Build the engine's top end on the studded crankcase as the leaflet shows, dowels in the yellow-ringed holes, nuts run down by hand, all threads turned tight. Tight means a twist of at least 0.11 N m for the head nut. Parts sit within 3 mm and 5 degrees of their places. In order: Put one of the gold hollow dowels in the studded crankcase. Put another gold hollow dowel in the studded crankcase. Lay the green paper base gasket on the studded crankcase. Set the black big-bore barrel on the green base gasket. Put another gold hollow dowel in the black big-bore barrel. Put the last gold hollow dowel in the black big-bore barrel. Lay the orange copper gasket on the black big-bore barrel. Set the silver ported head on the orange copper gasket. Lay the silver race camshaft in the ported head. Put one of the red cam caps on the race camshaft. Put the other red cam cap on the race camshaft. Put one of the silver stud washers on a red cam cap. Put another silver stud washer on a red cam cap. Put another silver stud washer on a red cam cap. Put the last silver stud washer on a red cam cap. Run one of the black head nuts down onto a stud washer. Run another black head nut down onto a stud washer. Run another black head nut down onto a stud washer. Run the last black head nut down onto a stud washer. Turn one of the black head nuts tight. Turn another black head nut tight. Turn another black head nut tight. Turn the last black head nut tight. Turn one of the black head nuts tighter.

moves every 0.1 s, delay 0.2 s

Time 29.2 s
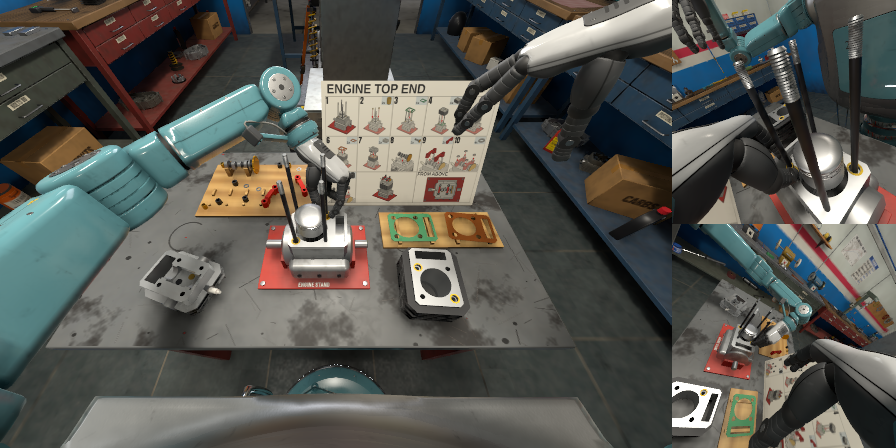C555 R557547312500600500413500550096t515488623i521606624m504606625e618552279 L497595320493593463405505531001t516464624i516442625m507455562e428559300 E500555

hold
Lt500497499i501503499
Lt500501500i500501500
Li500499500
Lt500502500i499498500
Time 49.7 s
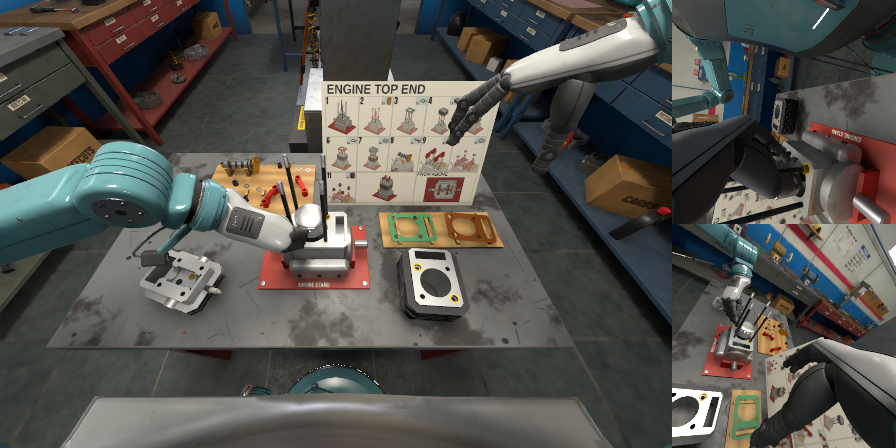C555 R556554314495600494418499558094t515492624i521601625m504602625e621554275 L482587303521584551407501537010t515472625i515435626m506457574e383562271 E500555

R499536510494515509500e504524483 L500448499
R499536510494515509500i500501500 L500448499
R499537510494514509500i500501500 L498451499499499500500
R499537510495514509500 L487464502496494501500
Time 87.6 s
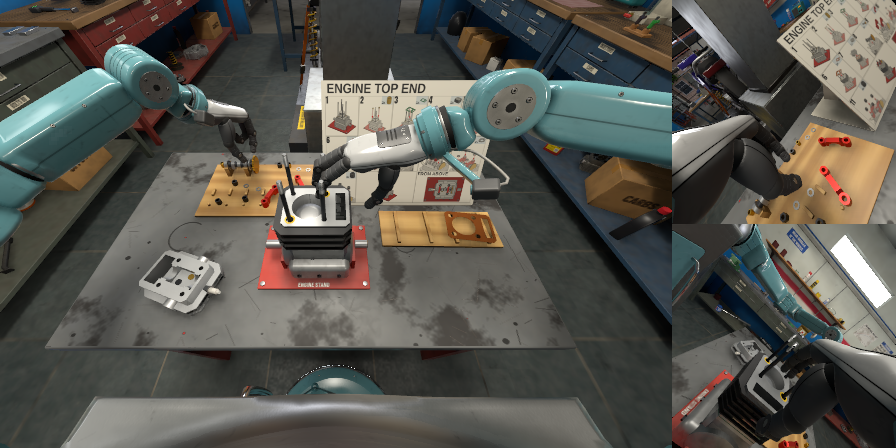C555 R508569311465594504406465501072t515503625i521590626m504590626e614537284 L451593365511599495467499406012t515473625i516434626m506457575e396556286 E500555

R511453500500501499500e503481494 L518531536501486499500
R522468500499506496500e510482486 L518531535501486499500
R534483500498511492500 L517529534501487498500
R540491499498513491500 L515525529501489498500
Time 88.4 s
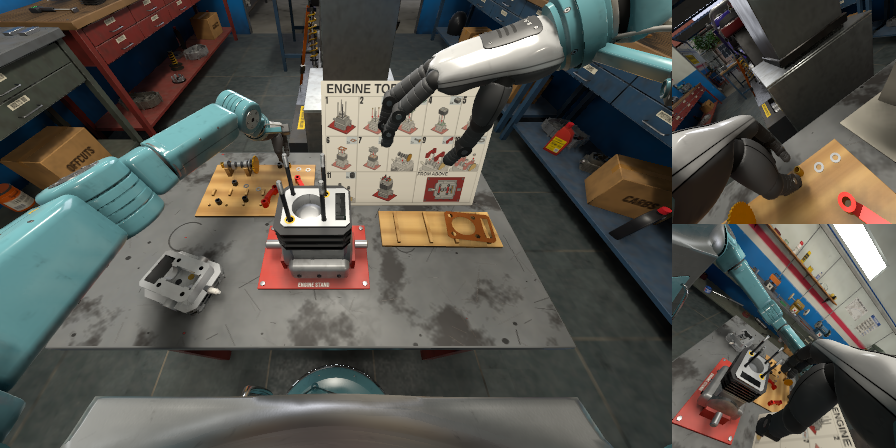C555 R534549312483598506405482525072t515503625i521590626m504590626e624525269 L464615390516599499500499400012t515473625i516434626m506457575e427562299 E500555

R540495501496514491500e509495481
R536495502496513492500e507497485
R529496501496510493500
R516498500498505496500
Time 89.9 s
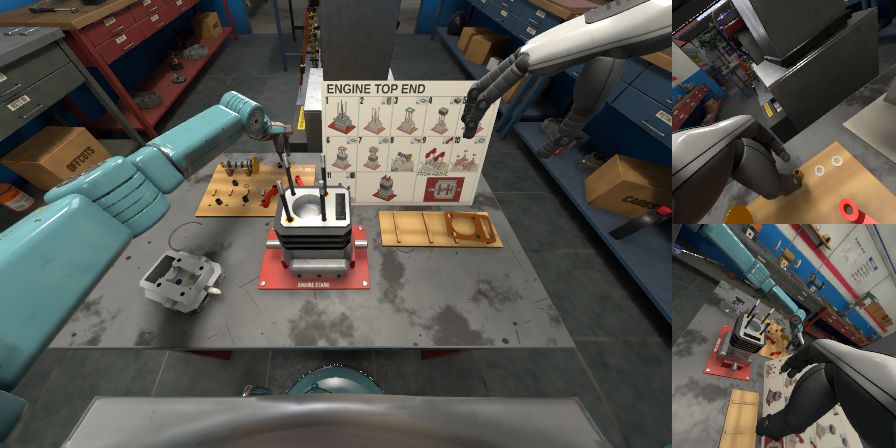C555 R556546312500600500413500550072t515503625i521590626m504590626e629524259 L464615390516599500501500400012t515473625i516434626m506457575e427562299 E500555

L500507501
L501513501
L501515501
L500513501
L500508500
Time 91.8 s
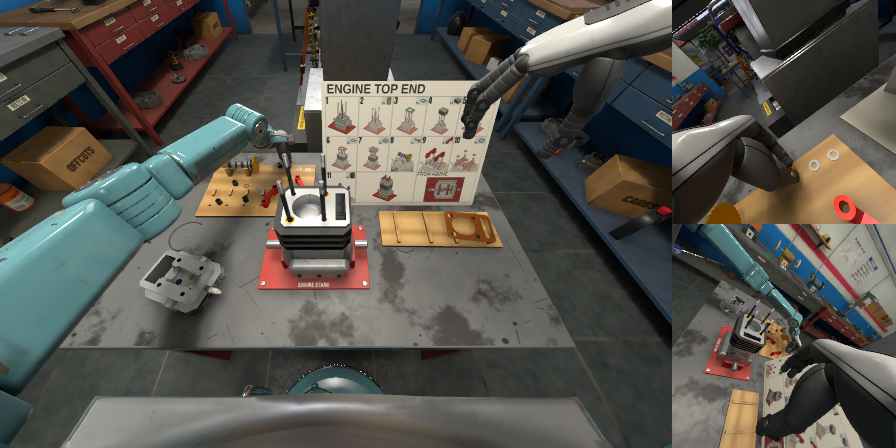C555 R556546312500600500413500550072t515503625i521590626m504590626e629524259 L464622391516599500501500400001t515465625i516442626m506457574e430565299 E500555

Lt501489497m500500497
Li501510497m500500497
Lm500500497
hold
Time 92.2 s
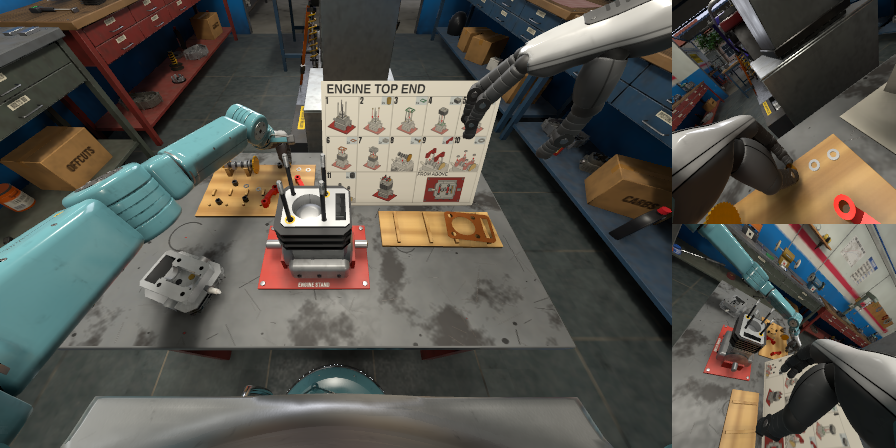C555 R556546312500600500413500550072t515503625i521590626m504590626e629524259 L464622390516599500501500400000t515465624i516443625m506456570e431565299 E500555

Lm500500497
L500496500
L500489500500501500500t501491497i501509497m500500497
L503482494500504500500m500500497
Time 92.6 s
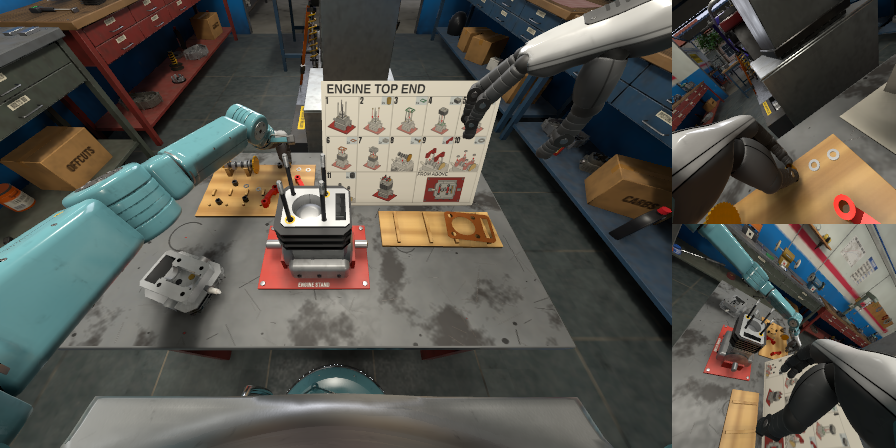C555 R556546312500600500413500550072t515503625i521590626m504590626e629524259 L464622390516599500501500400000t515464624i516443626m506456567e431565299 E500555

L508477483500510500500
L511474475500515500500t501492498i501508497m500499498e468494494
L513472471500518500500m500499498e471492494
L514471470500519500500e476492494
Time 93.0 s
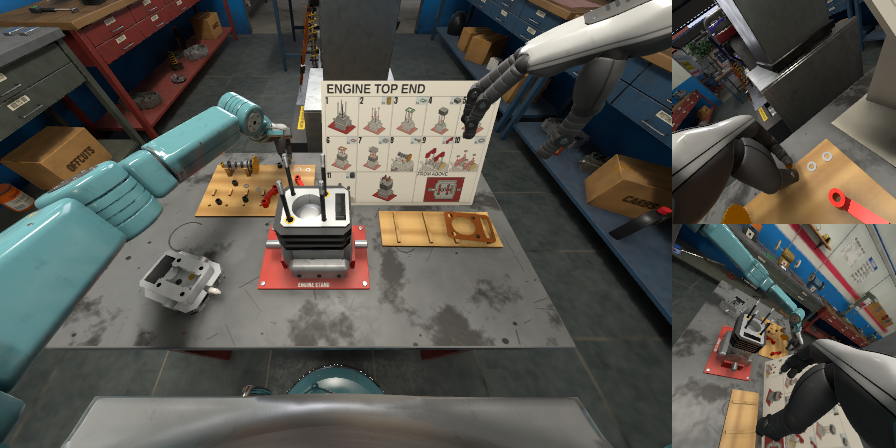C555 R556546312499600500413500550072t515503625i521590626m504590626e629524259 L466613386515599499491500400000t515464624i516443626m506456564e424563298 E500555

L515470469499519499500e480491494
L515470469499519499500
L514470469499519500500
L514470469499519500500
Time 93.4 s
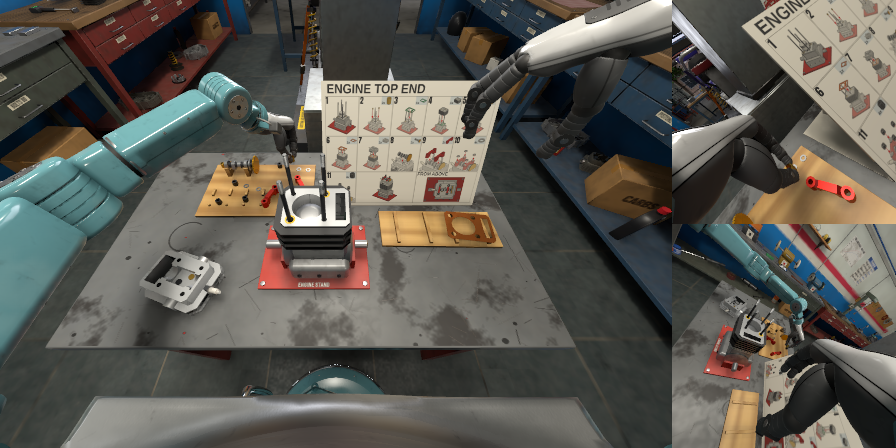C555 R556546312499600500413499550072t515503625i521590626m504590626e629524259 L473599371514599495461501408001t515465624i516443625m506455563e412559295 E500555

L515470469499519500500
L515469469499519500500
L515470469499519500500
L515470470499519499500
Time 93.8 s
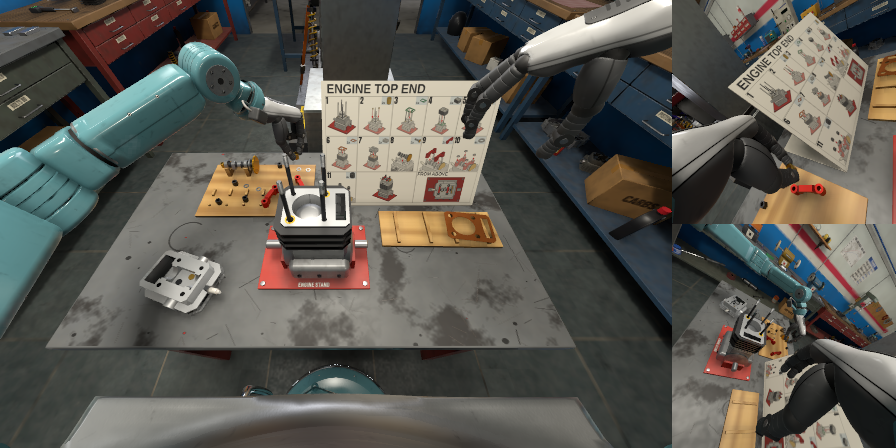C555 R556546312500600500413500550072t515503625i521590626m504590626e629524259 L479586357512599491437500422001t515465624i516443625m506455563e408555294 E500555

L515470470499519499500
L515469470499519500500
L515470469499519500500
L515470469500519500500e507485505
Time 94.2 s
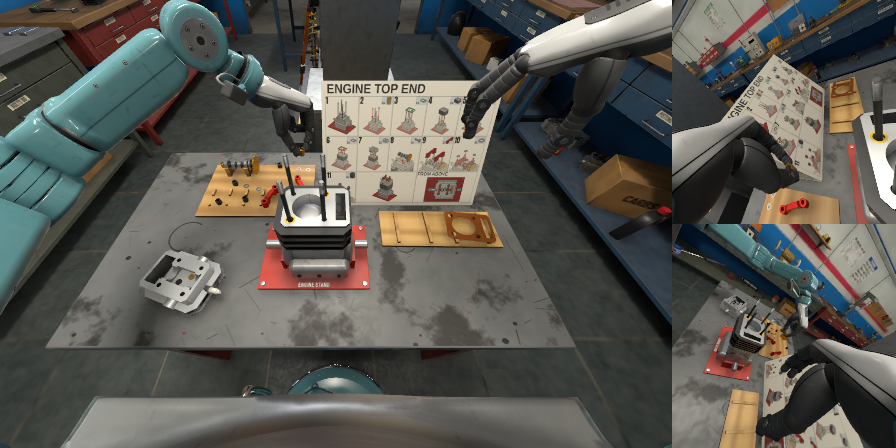C555 R556546312500600500413500550072t515503625i521590626m504590626e629524259 L486573344509599487418500443001t515465624i516443625m506455563e409550295 E500555

L515470469500519500500e508484505
L514470470499519500500
L515471470499519500500
L514476472499517500500
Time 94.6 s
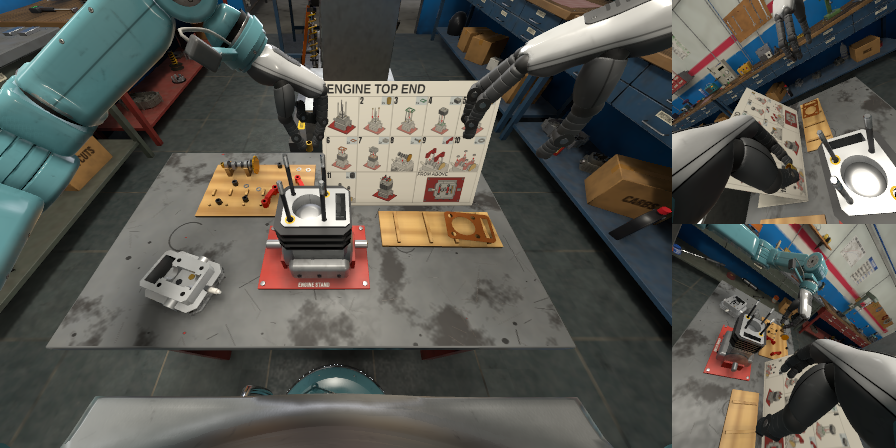C555 R556546312500600500413500550072t515503625i521590626m504590626e629524259 L491562332505599486406500465001t515465624i516443625m506455563e411546297 E500555

L512486474499515500500
L508494482500511500500
L504498492500505500500
hold
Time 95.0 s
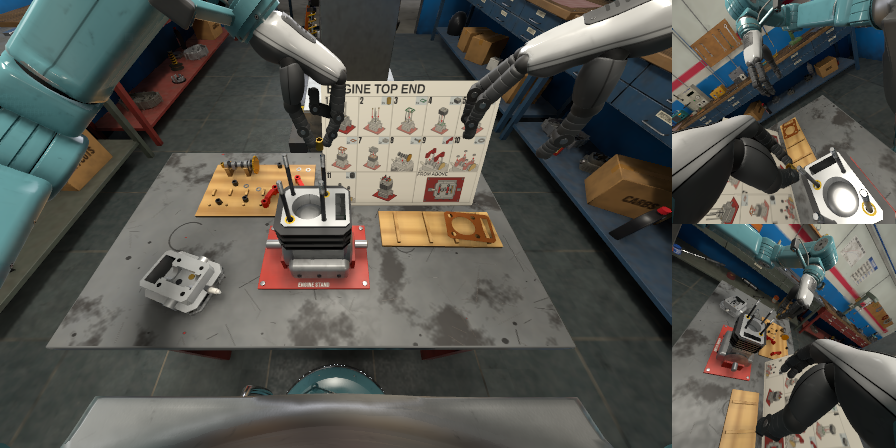C555 R556546312500600500413500550072t515503625i521590626m504590626e629524259 L497553320501599485400500490001t515465624i516443625m506455563e417541299 E500555

hold
hold
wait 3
L500502500
L501505501500500501500
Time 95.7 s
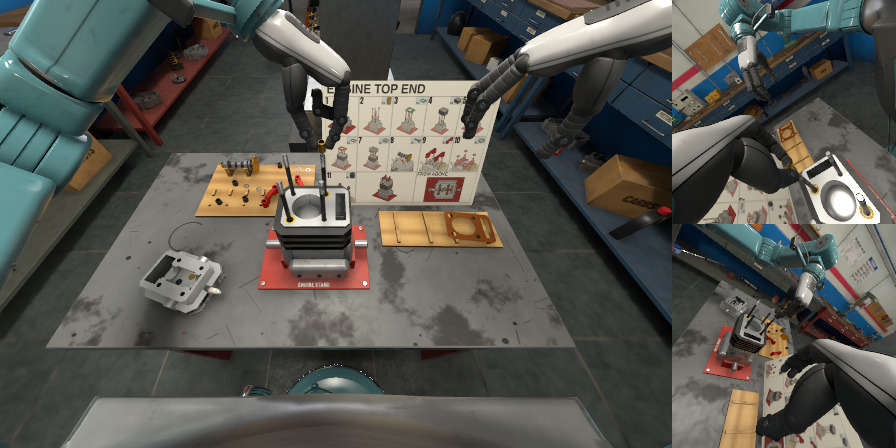C555 R556546312500600500413500550072t515503625i521590626m504590626e629524259 L497553320501599485400500491001t515465624i516443625m506455563e417541299 E500555

L501506501
L500506500
L500507500
L500510500t502492498i501507498
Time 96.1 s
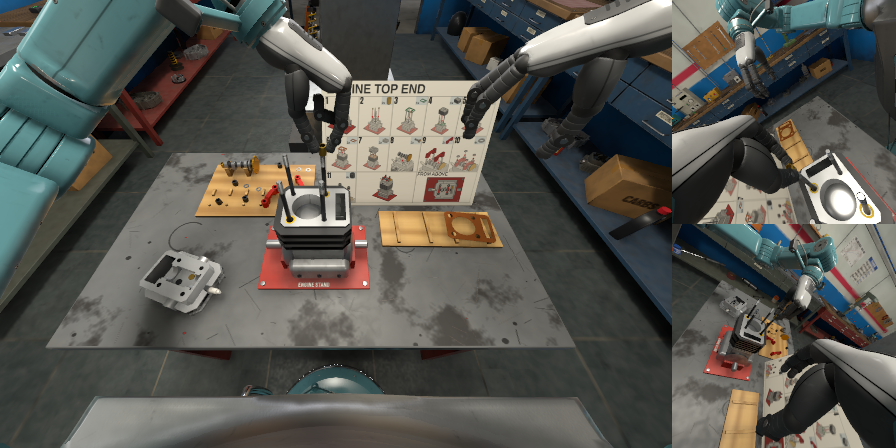C555 R556546312500600500413500550072t515503625i521590626m504590626e629524259 L497555320500599485400499491001t515465624i516443625m506455563e417542299 E500555

L500514500
L500518500
L500522500
L500526500
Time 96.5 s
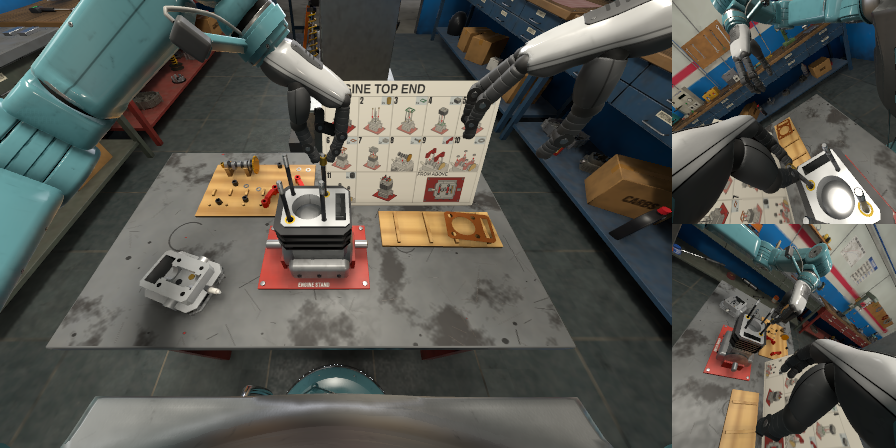C555 R556546312500600500413500550072t515503625i521590626m504590626e629524259 L497561320500599485400499491001t516465625i516443626m506455563e416546299 E500555

L500528500
L500527500e494512496
L500521500
L500514500
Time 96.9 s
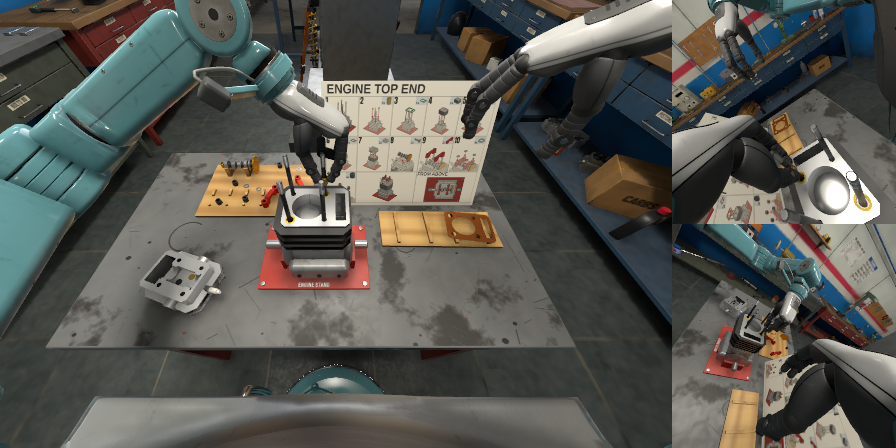C555 R556546312500600500413500550072t515503625i521590626m504590626e629524259 L497571320500599484400499491001t516465625i516443626m506455563e415551298 E500555

L500508501
hold
L499501501
L498501499
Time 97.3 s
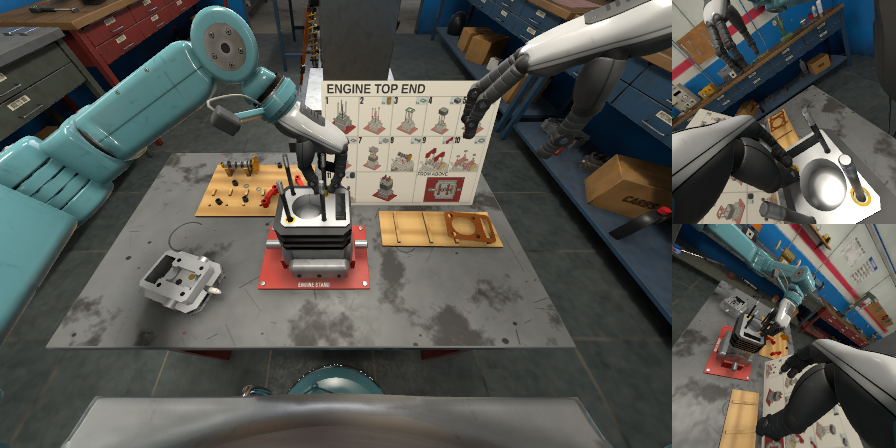C555 R556546312500600500413500550072t515503625i521590626m504590626e629524259 L497577320500599485400499491001t516465625i516443626m506455563e414554297 E500555

L499501498
L500500498
L501500498
L502500499
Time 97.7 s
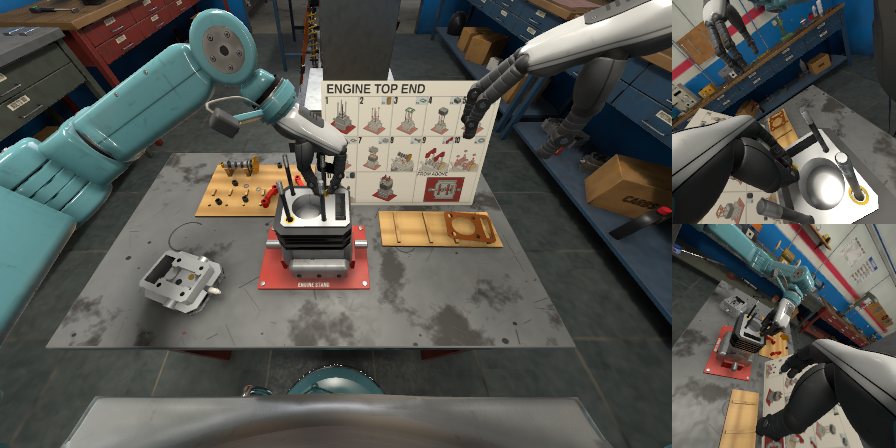C555 R556546312500600500413500550072t515503625i521590626m504590626e629524259 L497577320501599485400499491001t516464625i516442626m506455563e413555296 E500555

L503501501
L502501502
L500500501
L499500500
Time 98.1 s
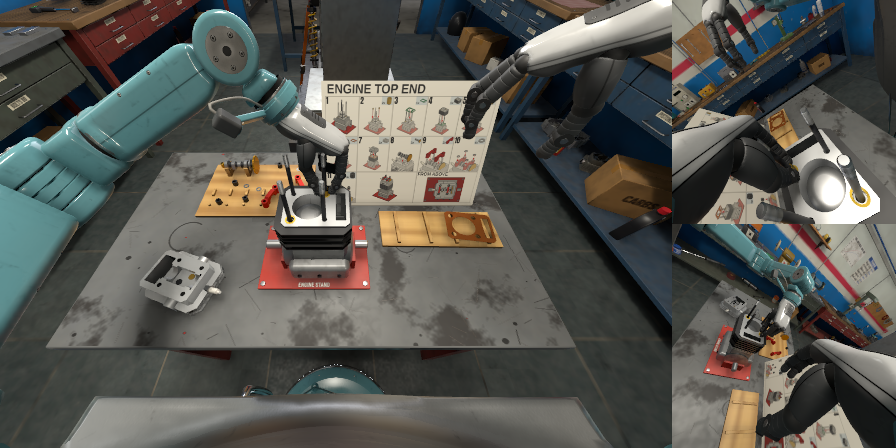C555 R556546312500600500413500550072t515503625i521590626m504590626e629524259 L498577320500599485400499491001t516465625i516443626m506455563e414555297 E500555

hold
Lt500491497
hold
hold
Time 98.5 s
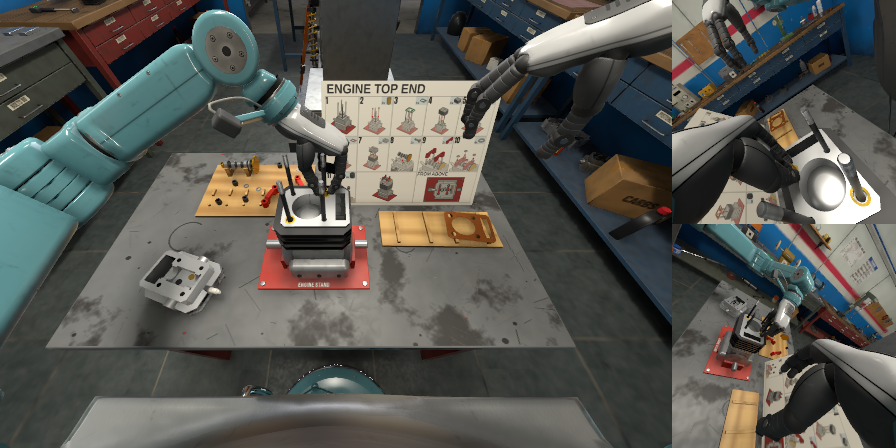C555 R556546312500600500413500550072t515503625i521590626m504590626e629524259 L497577320500599485400499491001t516465625i516443626m506455563e414555297 E500555

Lt500496499i500504499
Lt501500500i500501500
Lt500501500i500499500
Lt500502500i500499500
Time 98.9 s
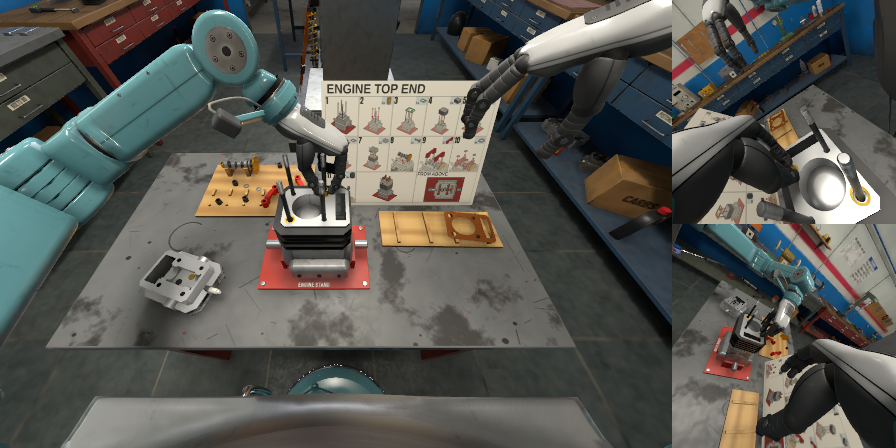C555 R556546312500600500413500550072t515503625i521590626m504590626e629524259 L497577320500599485400499491001t516465625i516442626m506455563e414555297 E500555

Lt500502500i500498500
Lt500503500i499497500
Lt500505500i499494500m500501504
Lt500504500
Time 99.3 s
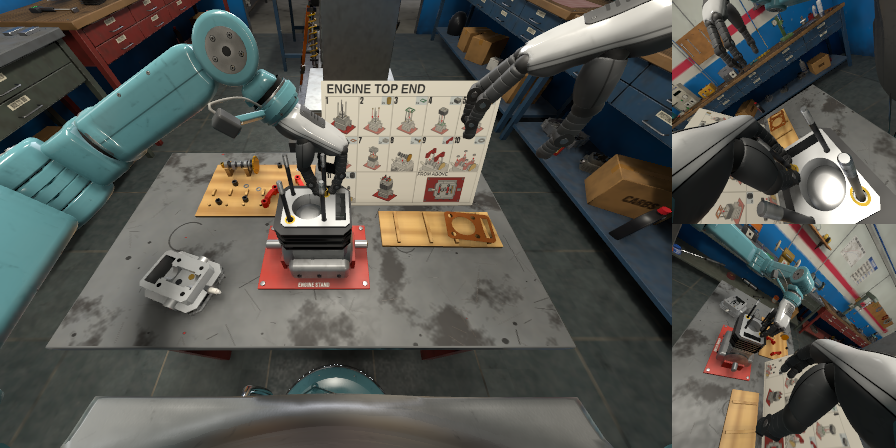C555 R556546312500600500413500550072t515503625i521590626m504590626e629524259 L497577320500599485400499491004t516467625i516441626m506455563e414555297 E500555

Lm500501508
Lm500500505
hold
Lm500500502
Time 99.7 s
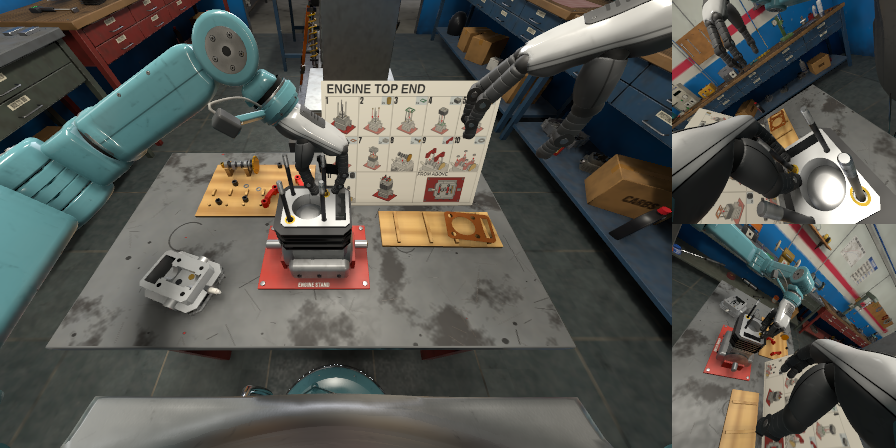C555 R556546312500600500413500550072t515503625i521590626m504590626e629524259 L497577320500599485400499491011t516471625i515435626m506457568e414555297 E500555

Lm500500502
Lm500500502
Lm500500502
Lm500500502
Lm500500502
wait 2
L500487502
L500472505
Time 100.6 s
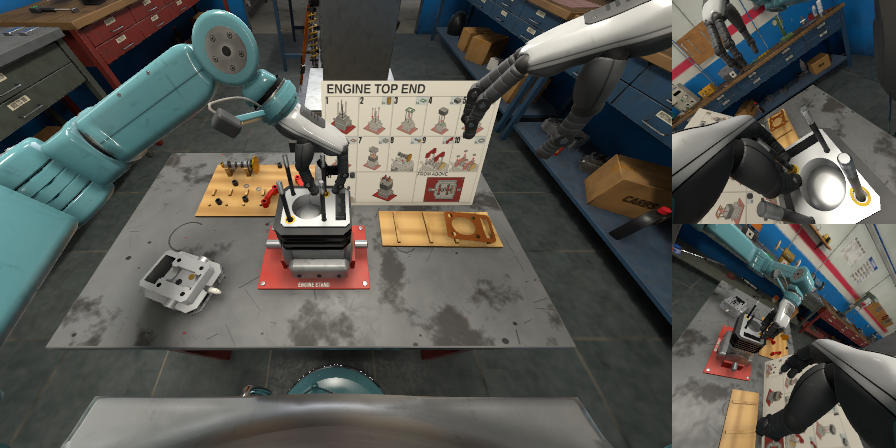C555 R556546312500600500413500550072t515503625i521590626m504590626e629524259 L497577320500599485400499491011t516472625i515435626m507457574e414555297 E500555

L500460505
L499455505
L494461508500496501500
L487475512500492501500
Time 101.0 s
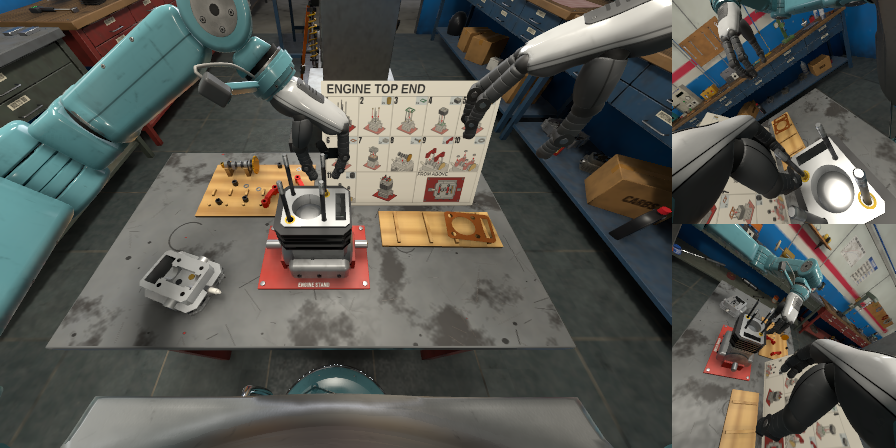C555 R556546312500600500413500550072t515503625i521590626m504590626e629524259 L497564322501599485400499491011t516472625i515435626m507457574e417546299 E500555

L478495517500487500500
L472513522500483500500
L470521524500482500500e473509487
L469522524500482500500
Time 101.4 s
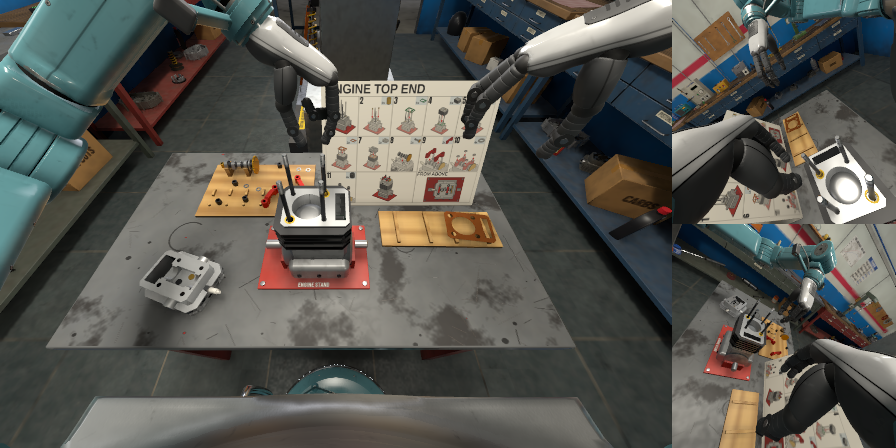C555 R556546312500600500413499550072t515503625i521590626m504590626e629524259 L492556327502599485402498480011t516472625i515435626m507457574e414543298 E500555

L469521524500481500500
L469522524500481500500
L470521524501482500500
L470521524501482500500
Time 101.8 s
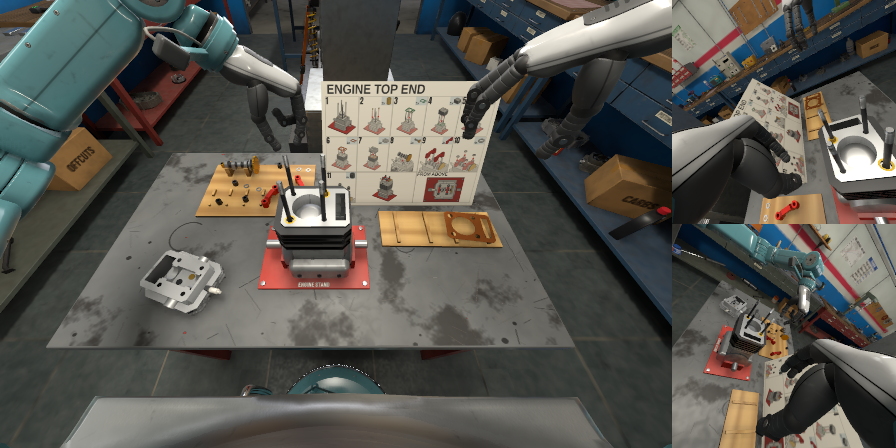C555 R556547312500600500413500550072t515503625i521590626m504590626e629524259 L477566338507599485413499450011t516472625i515435626m507457574e402548291 E500555

L470521523500481500500
L469521523500481500500
L469521524501482500500
L470521524501482500500
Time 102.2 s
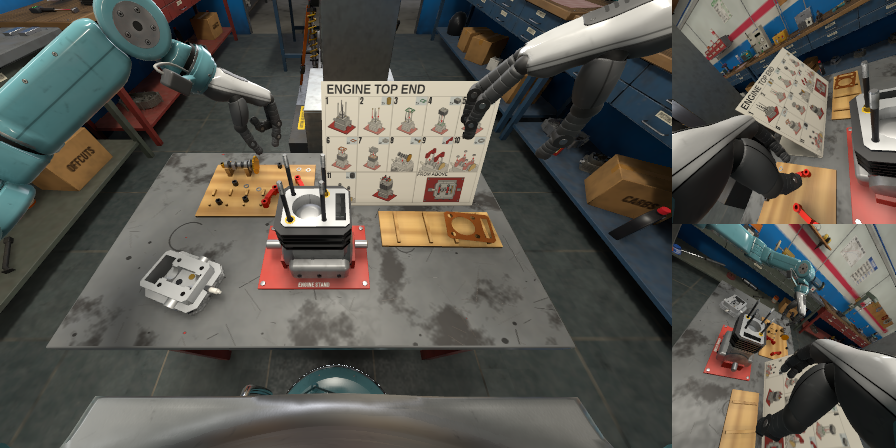C555 R556547312500600500413500550072t515503625i521590626m504590626e629524259 L464576349511599488430499428011t516472625i515435626m507457574e396552287 E500555

L470521524501481500500
L470521524500481500500e494503495
L470521523500481500500
L470521524501481501500
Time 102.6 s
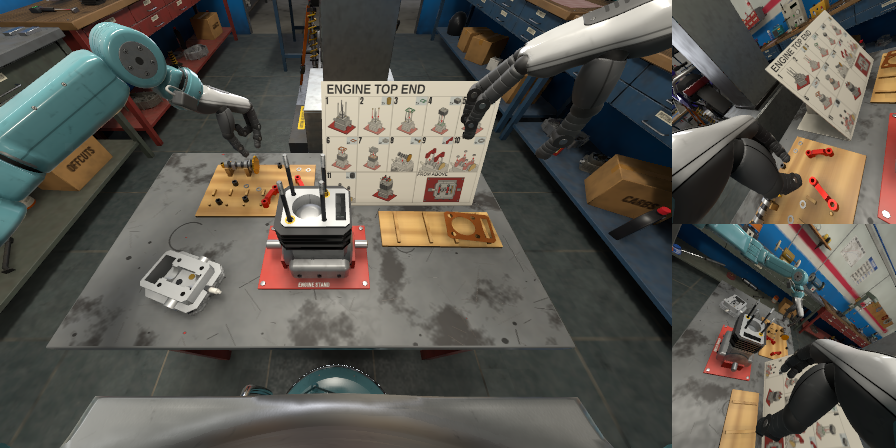C555 R556547312500600500413500550072t515503625i521590626m504590626e629524259 L452584358513599491450499413011t516472625i515435626m507457574e393554284 E500555

L470521523501482501500
L470521523500482500500
L470521524500481500500
L470521524501481500500
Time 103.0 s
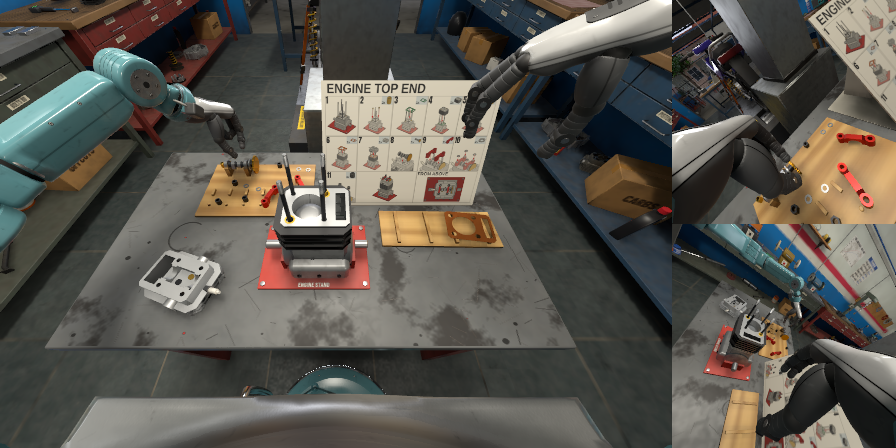C555 R556546312500600500413500550072t515503625i521590626m504590626e629524259 L437594369515599496479499402011t516472625i515435626m507457574e393556284 E500555

L470521524501482500500
L471522523501482501500
L471522523501481501500
L472523523501482500500
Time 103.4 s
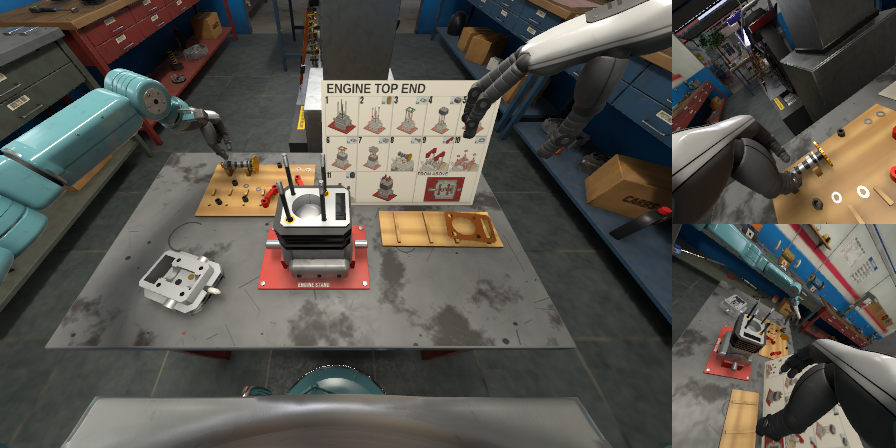C555 R556546312500600500413500550072t515503625i521590626m504590626e629524259 L424603380516599500507499400011t516472625i515435626m507457574e398559286 E500555

L476523520500485500500
L483521515500489501500
L491513508501494501500
hold
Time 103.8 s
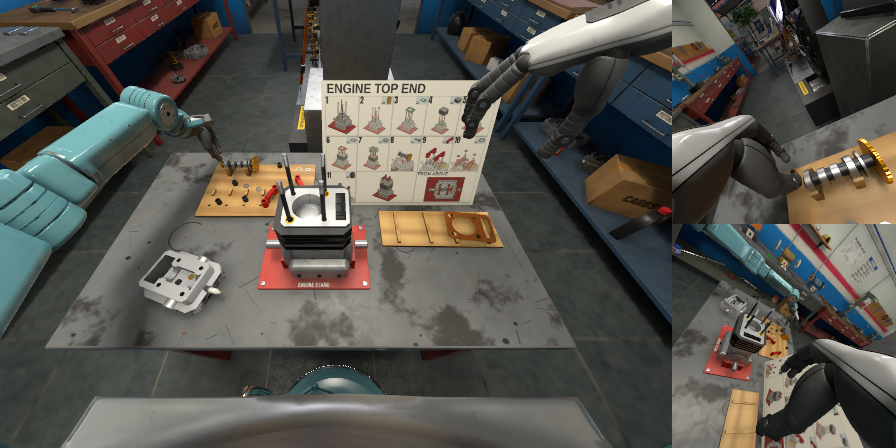C555 R556546312500600500413500550072t515503625i521590626m504590626e629524259 L413613389516599504531499405011t516472625i515435626m507457574e407561292 E500555

hold
hold
hold
hold
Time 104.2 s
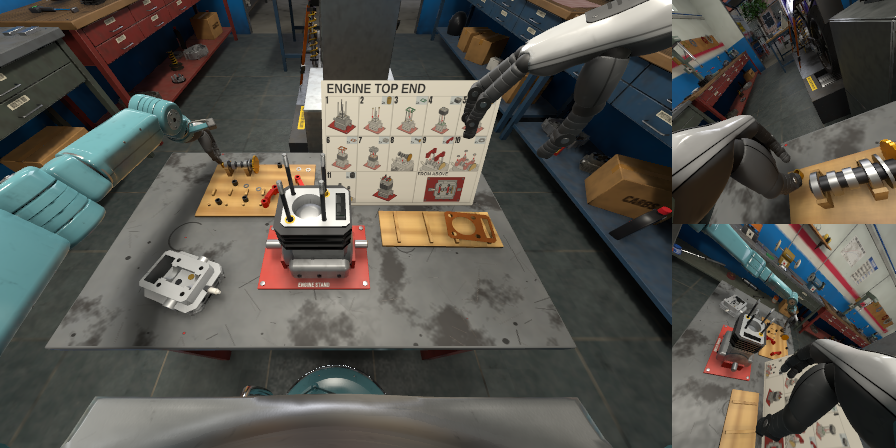C555 R556546312500600500413500550072t515503625i521590626m504590626e629524259 L411615390515599505534500406011t516472625i515435626m507457574e408561292 E500555

L500507501500499500500
L501514502
L501515502
L500513501
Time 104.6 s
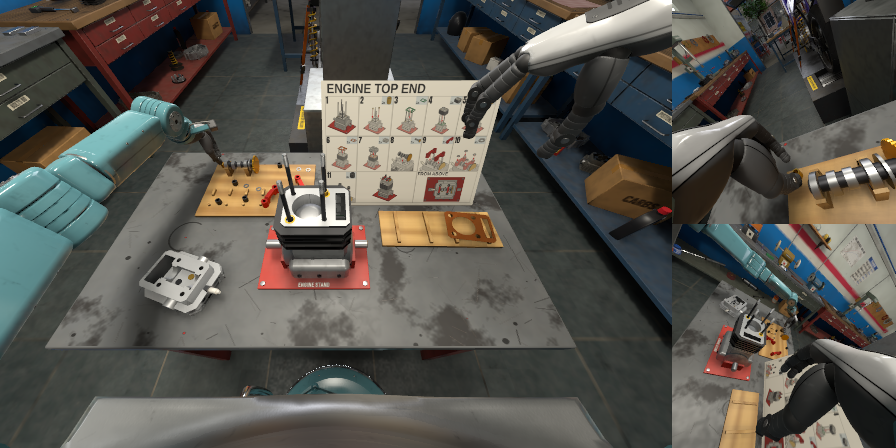C555 R556546312500600500413500550072t515503625i521590626m504590626e629524259 L411618391515599505535500406011t516472625i515435626m507457574e409562293 E500555

L500508500
hold
hold
hold
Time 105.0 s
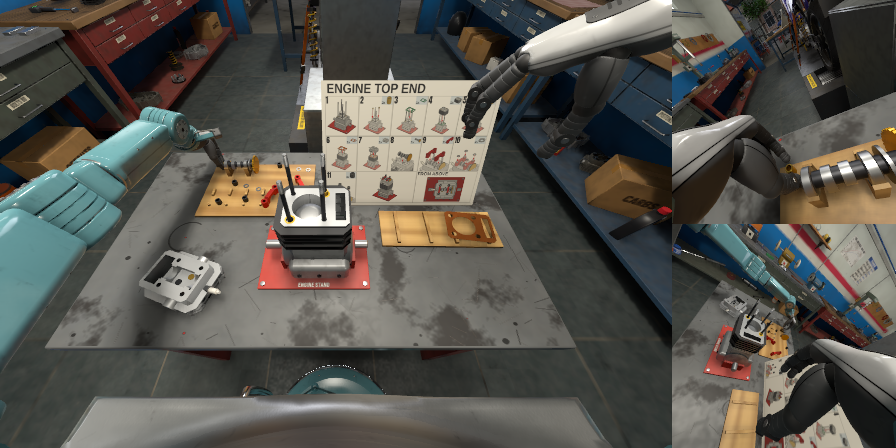C555 R556546312500600500413500550072t515503625i521590626m504590626e629524259 L411622391515599505535500406011t516472625i515435626m507457574e411563293 E500555

hold
Lt500494500i501508500
L499500500
Li501508499
Lt499494499i501508499
Lt500498500i501505500
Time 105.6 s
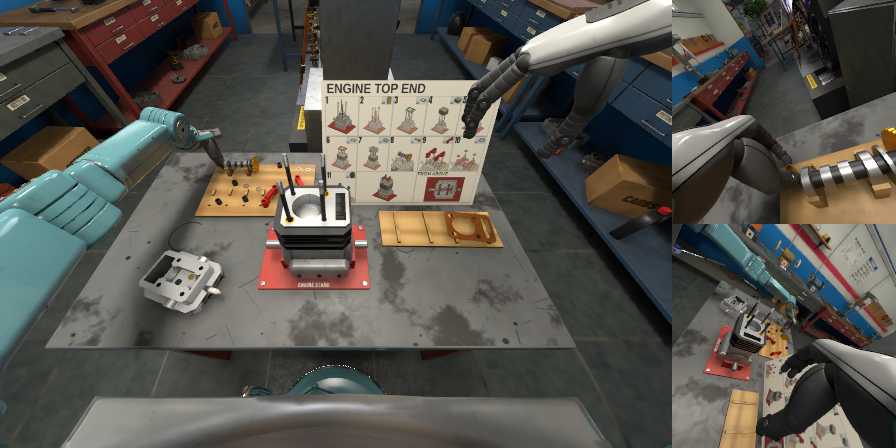C555 R556546312500600500413500550072t515503625i521590626m504590626e629524259 L411622391515599505535500406003t516467625i516442626m507457574e411563293 E500555

Lt500495498i501505498m500500499
Lt501492497i501508496m500500497
Lt501491497
Lt501490497i501509497m500500497
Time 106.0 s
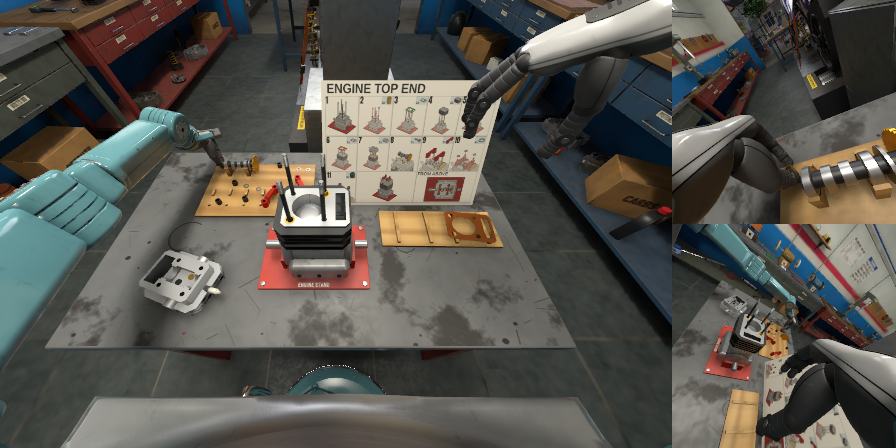C555 R556546312500600500413500550072t515503625i521590626m504590626e629524259 L411621391515599505535500406001t515466625i516444626m507457574e411563293 E500555

Lm500500497
Lm500500497
Lt501490498i502510497m500500497
Lm500500497
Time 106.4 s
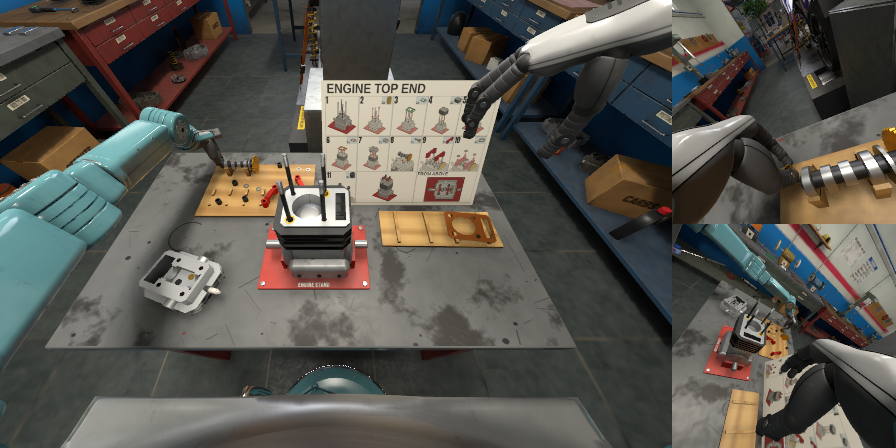C555 R556546312500600500413500550072t515503625i521590626m504590626e629524259 L411622391515599505535500406000t515465624i516444626m507456569e411563293 E500555

Lt501490497m500500497
Li501511497m500500497
L500496499m500500497
L500489499i501511496
